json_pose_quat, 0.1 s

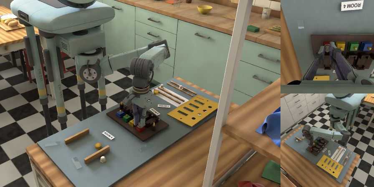R 662 -54 71, 1 0 -100, -100 0 -1, 14. Base. Camera 1330 -679 770, -62 58 -53, 67 74 1
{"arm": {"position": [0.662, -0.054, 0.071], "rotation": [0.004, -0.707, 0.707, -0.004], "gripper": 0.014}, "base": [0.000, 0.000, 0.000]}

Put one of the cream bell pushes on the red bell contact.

{"arm": {"position": [0.662, -0.054, 0.070], "gripper": 0.029}}
